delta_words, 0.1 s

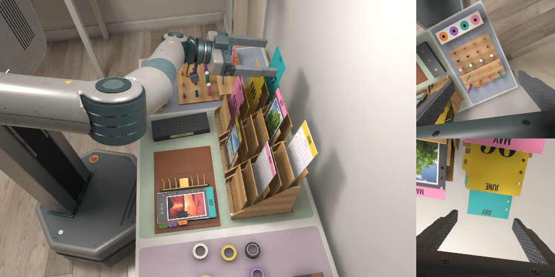R 136 603 690, 96 24 11, -11 0 99, 110. L -62 489 985, 0 100 0, 18 0 98, 128. Camera 909, -4 82 57, 100 5 0

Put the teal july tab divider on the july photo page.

R right 29 down 13 away 9 tipright 2 L right 0 tipaway 0
